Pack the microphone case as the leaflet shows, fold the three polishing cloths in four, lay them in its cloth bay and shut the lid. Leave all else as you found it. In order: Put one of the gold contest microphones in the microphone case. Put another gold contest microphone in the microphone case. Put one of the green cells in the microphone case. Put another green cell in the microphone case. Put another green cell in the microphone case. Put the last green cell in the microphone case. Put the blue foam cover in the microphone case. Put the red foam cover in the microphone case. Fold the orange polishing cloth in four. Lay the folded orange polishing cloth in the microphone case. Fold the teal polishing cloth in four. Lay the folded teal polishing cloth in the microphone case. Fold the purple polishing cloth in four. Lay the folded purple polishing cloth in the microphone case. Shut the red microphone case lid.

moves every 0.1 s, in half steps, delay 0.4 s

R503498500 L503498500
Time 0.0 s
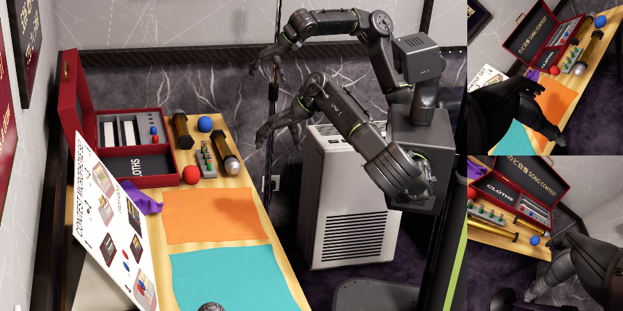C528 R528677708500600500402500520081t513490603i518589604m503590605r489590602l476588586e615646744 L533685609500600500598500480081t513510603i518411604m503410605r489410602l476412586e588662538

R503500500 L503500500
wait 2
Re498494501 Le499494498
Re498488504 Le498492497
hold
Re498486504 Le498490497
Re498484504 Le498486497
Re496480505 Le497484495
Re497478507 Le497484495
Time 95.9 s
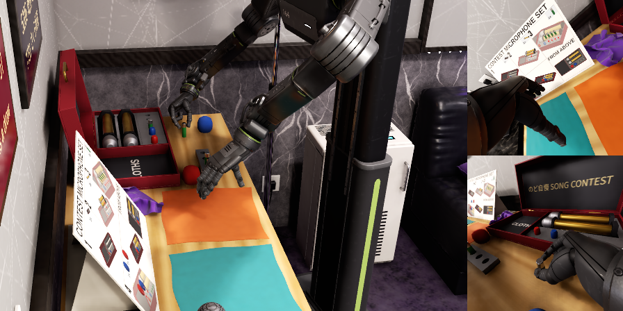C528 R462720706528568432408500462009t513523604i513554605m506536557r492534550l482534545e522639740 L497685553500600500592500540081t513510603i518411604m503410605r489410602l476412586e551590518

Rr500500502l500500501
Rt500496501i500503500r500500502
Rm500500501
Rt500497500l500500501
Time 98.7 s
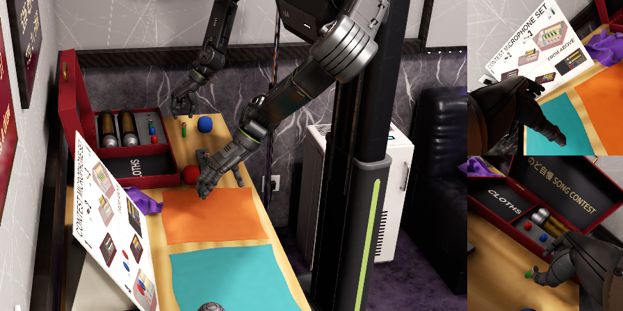C528 R462710705502600490403500477021t513516604i513562605m506536563r492534555l482533550e503606755 L497685553500600500592500540081t513510603i518411604m503410605r489410602l476412586e551590518

hold
hold
Rt500497501i500504501m499500503
Rt500489501i502512501m499502517
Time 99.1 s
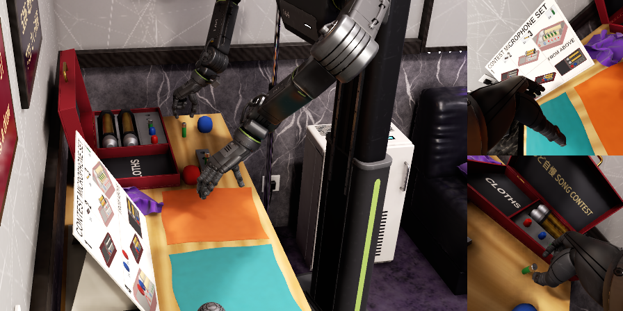C528 R463710705500600500402500478021t513516604i513562605m506536563r492534555l482533550e503608754 L497685553500600500592500540081t513510603i518411604m503410605r489410602l476412586e551590518

Rt500481500i504521500m499520535
Rt500478499i505522498m500547538
Rt500483498i505514498m501546524
Ri504506498m501532508
Rm501515499
hold
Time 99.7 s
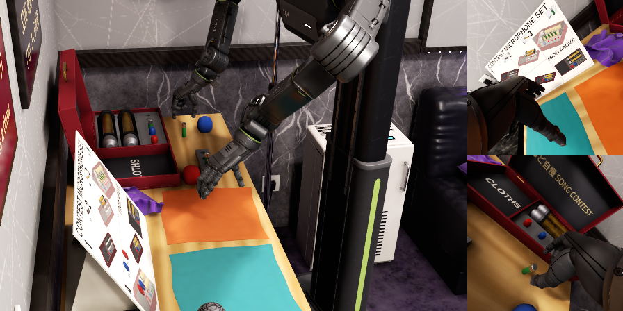C528 R463710705500600500402500478038t513506605i514575607m504539581r492534555l482533550e503608754 L497685553500600500592500540081t513510603i518411604m503410605r489410602l476412586e551590518

Rt500502500i500498500m500499499
R501500502t500502501i500501500m500498501
R501502502t500509503i500497501m500493501r500500499l500500499
R501504502t500508501i500499499m500495500r500500501l500500501
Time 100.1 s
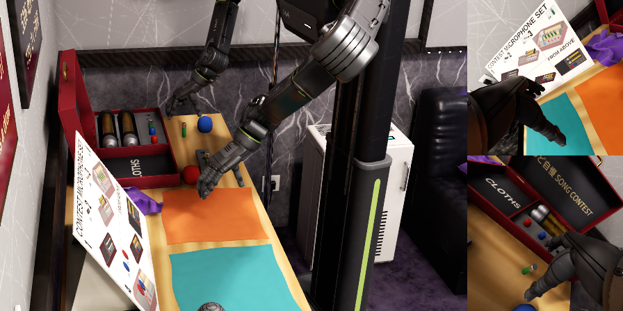C528 R463710705500600500402500478081t512490603i520587605m505586606r492534555l482533550e503608754 L497685553500600500592500540081t513510603i518411604m503410605r489410602l476412586e551590518

R503506500i500496499m500493499l500500501
R503506500i500493499m500496500r500500501
R503504500t500504499m500493500
R503504500t500510500i500492499l500500499
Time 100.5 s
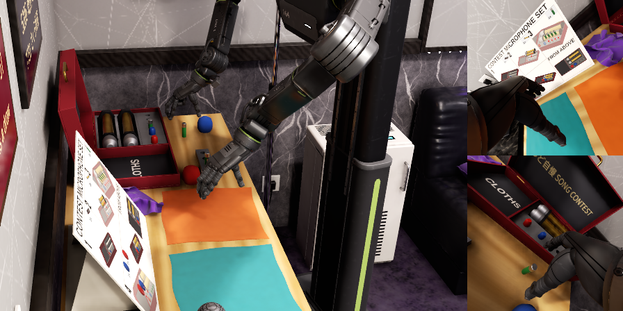C528 R463710705500600500402500478079t513493604i520584606m505585606r492534555l482533550e503608754 L497685553500600500592500540081t513510603i518411604m503410605r489410602l476412586e551590518

R503504500t500512500i500496500m500493500
R503506500t500511500i500492500m500490500
Rt500505500i500493500m500493500
R501504502t500507500i500489500m500490500
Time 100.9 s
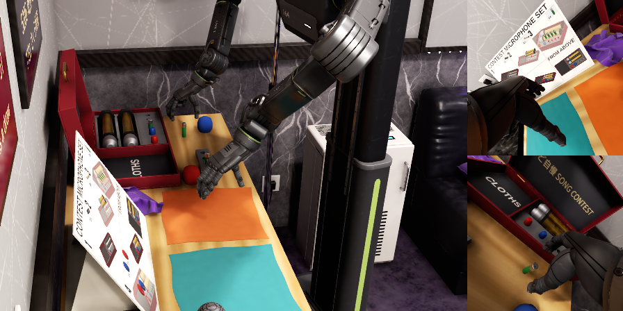C528 R463712705500600500402500478064t513500605i520576606m505578605r492534556l482533551e503609754 L497685553500600500592500540081t513510603i518411604m503410605r489410602l476412586e551590518

R501504502t500503500i500495500m500495500
Rt500503500i500495500m500495500
Rt500503500m500497500
Ri500497500m500498500r500500499
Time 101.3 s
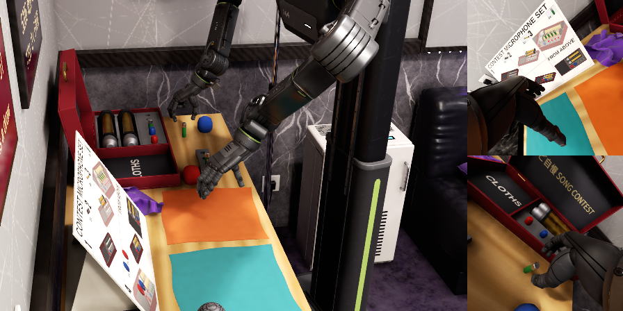C528 R463713705500600500402500478043t513512605i520567606m505567605r492534556l482533550e504610754 L497685553500600500592500540081t513510603i518411604m503410605r489410602l476412586e551590518

Rt500508499i500495499m500496499r500500498l500500499
Rt500501500i500499500m500499500r500500499l500500501
Ri500501500l500500501
Rt500498500r500500501
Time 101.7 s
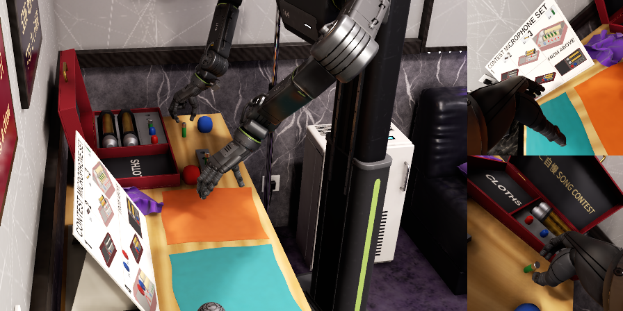C528 R463713705500600500402500478032t513516605i520560606m505561605r492534556l482533550e504610754 L497685553500600500592500540081t513510603i518411604m503410605r489410602l476412586e551590518

R502500499t500501500i500501500
R502506499499500498500t500501500
R502512499t500502500i500498500m500499500
R504516499t500504499m500498499l500500499
R504518499t500502500m500498500
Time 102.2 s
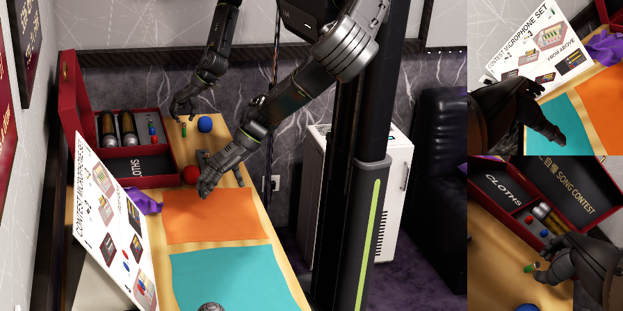C528 R463713705500600500402500478028t513519604i520559605m505559605r492534555l482533550e504610754 L497685553500600500592500540081t513510603i518411604m503410605r489410602l476412586e551590518

R503518500t500503500i500499500
R502518499t500507498i500496499m500497499r500500498l501500499
R502512499502502499500t500501500i500499500m500499500r499500500l501500500
Rt500498500r500500501
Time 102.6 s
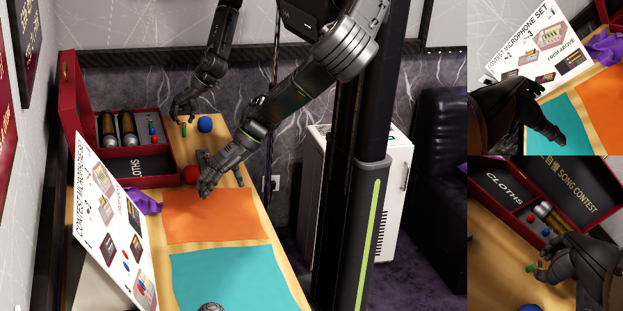C528 R463715705500600500402500478024t513521604i520558605m505558605r492534556l482533550e504612753 L497685553500600500592500540081t513510603i518411604m503410605r489410602l476412586e551590518

Rt500496501m500501501r500500501l500500501
hold
hold
Rt500504500i500495500m500495500
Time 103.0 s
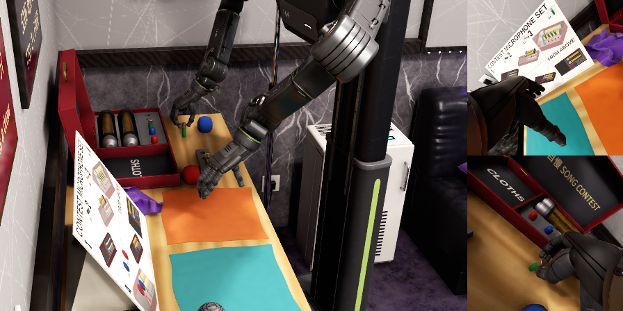C528 R463718705501600500402501479017t513526603i520555605m505556605r491534555l482533549e505615752 L497685553500600500592500540081t513510603i518411604m503410605r489410602l476412586e551590518

hold
Rt500504500i500495500m500495500
Rt500503500i500495500m500495500
Rt500503500i500495500m500495500
Rt500503500i500494500m500495500
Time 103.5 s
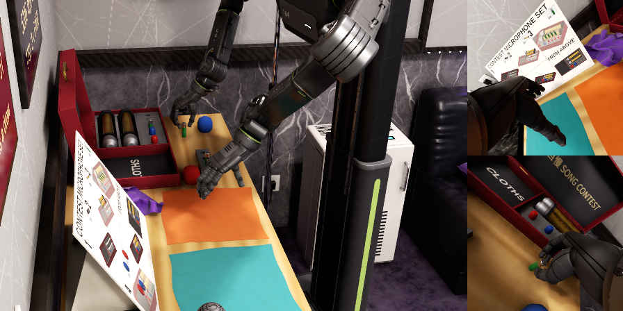C528 R463718705501600500402501479020t513523604i520555605m505556605r492534556l482533550e505615752 L497685553500600500592500540081t513510603i518411604m503410605r489410602l476412586e551590518

Rt500502499i500498499m500499499
Rt501509497i499496498m500496498r500500498l500500499
Rt502516494i499494497m500494496l500500498
Rt502518494i498492497m499492496r500500497l501500498
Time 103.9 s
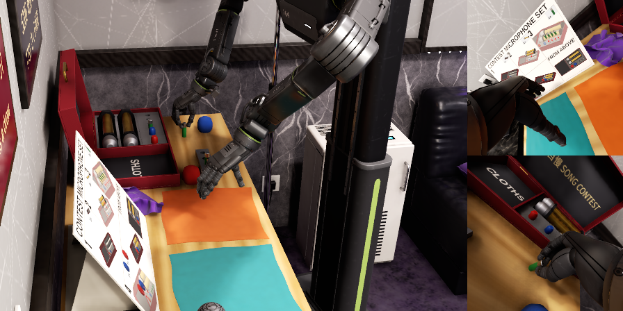C528 R463718705501600500402501479009t513527604i520549606m505549606r492534556l482533550e505615752 L497685553500600500592500540081t513510603i518411604m503410605r489410602l476412586e551590518

Rl501500498
Ri498491497r500500498l501500498
Rt501515494r500500498
Rm500491496r500500498l500500498
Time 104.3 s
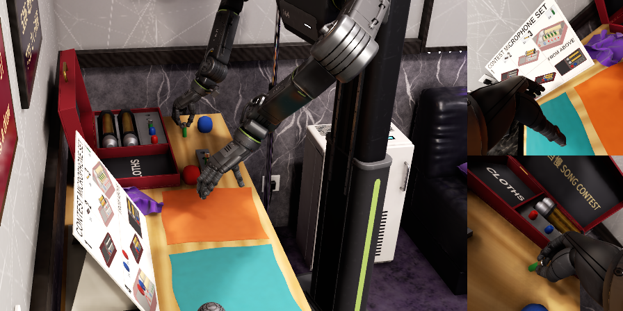C528 R463718705501600500402501479007t513529604i520548605m506548605r492534554l482533549e505615752 L497685553500600500592500540081t513510603i518411604m503410605r489410602l476412586e551590518

hold
Ri498491496r500500498l500500498
hold
hold
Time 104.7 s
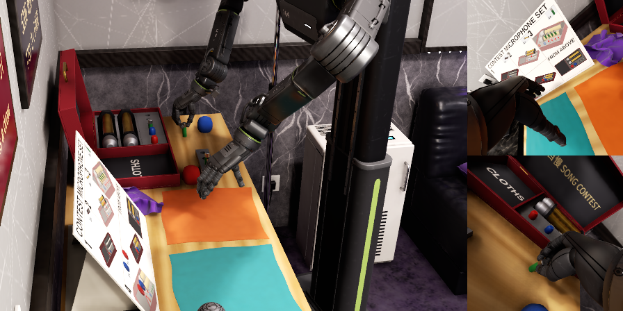C528 R463718705501600500402501479006t513530604i520548606m504548605r492533552l483533547e505615752 L497685553500600500592500540081t513510603i518411604m503410605r489410602l476412586e551590518

R501480502m500492496r500501498l500501499
R501460502
R500446503
R497444502
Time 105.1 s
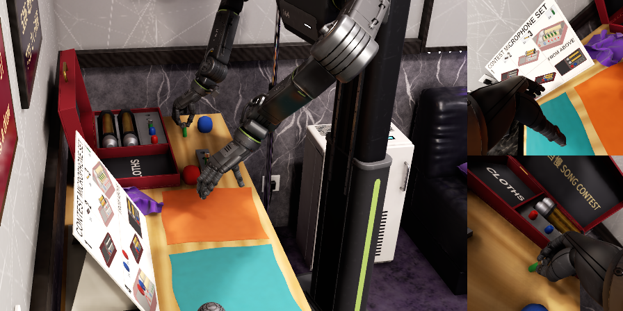C528 R463718705501600500402501479006t513529604i520547605m504548605r492533549l482533545e505615752 L497685553500600500592500540081t513510603i518411604m503410605r489410602l476412586e551590518

R479452512
R456462521r499501499l500501499
R427476535
R405486546
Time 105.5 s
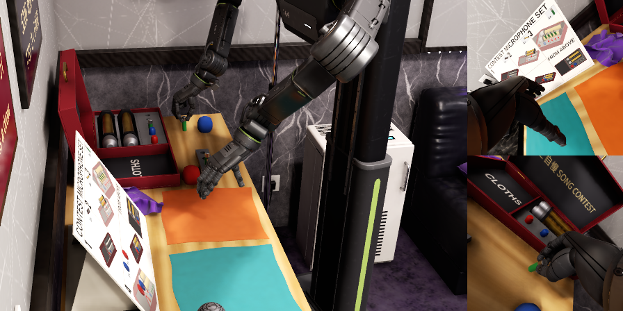C528 R463712705501600500402501479006t513529604i520547605m505548605r492534548l482534544e504610754 L497685553500600500592500540081t513510603i518411604m503410605r489410602l476412586e551590518

R399494545498500501500
R407500535
R424506517
R440512501
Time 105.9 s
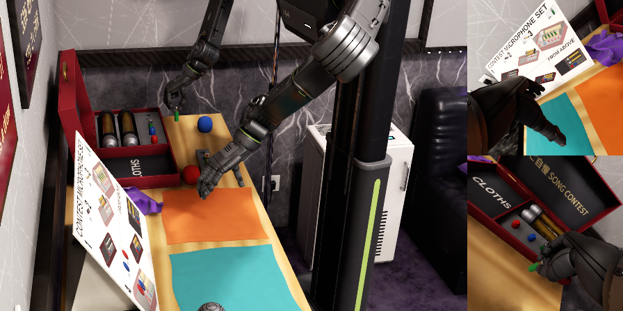C528 R454706710501600500402501479006t513529604i520547605m505548605r491535547l482535543e501604755 L497685553500600500592500540081t513510603i518411604m503410605r489410602l476412586e551590518

R462514495501500502500
R478516493
R493518497
R499518498
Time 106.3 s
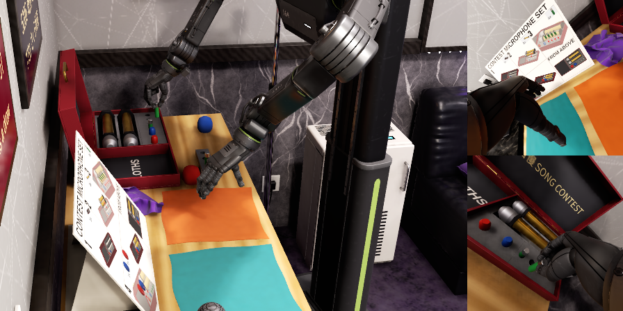C528 R438707715501600499402501479006t513529604i520547605m505548605r491535547l482535543e499605753 L497685553500600500592500540081t513510603i518411604m503410605r489410602l476412586e551590518

R503514500
hold
hold
hold
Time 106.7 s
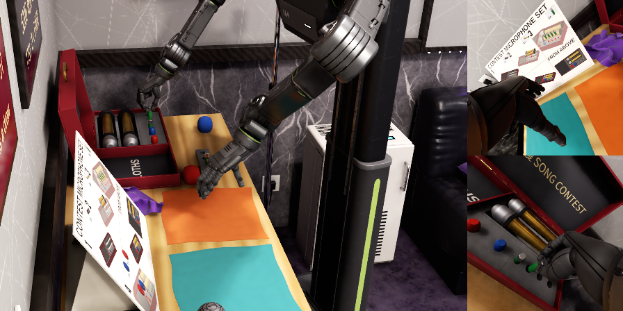C528 R434710715501600500402501478006t513529604i520547605m505548605r491535547l482535543e497610751 L497685553500600500592500540081t513510603i518411604m503410605r489410602l476412586e552590518

R502498499
R500498497
hold
R499498498
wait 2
